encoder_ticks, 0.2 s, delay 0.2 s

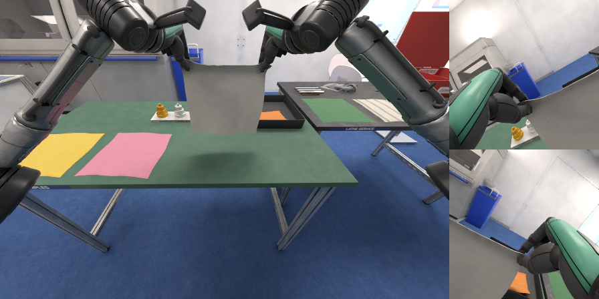R joints 90 38 -50 107 32 -76 55, 655 -103 301, 56 14 -81, 82 0 57, 0, tips 12 39 124, 17 50 125, 6 45 63, -10 43 56, -22 42 51. L joints 86 35 -45 107 29 -78 51, 653 103 304, 57 -14 -81, -82 0 -58, 0, tips 14 -39 125, 17 -51 126, 6 -45 63, -10 -43 56, -22 -42 51. Torso joints 167. Base. Head 0 28. Camera 190 1 396, 75 0 -66, 0 -100 0
3075,2478,1474,3262,2409,1188,2670,0,12,39,124,17,50,125,6,45,63,-10,43,56,-22,42,51,3025,2443,1540,3268,2376,1165,2627,0,14,-39,125,17,-51,126,6,-45,63,-10,-43,56,-22,-42,51,167,0,0,2048,2047,2367

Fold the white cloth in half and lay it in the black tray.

3074,2478,1474,3263,2410,1189,2669,0,17,57,117,20,33,118,6,45,63,-10,43,56,-22,42,51,3026,2442,1539,3268,2376,1164,2627,0,17,-60,117,21,-31,116,6,-45,63,-10,-43,56,-21,-41,51,167,63,-53,2048,2048,2368
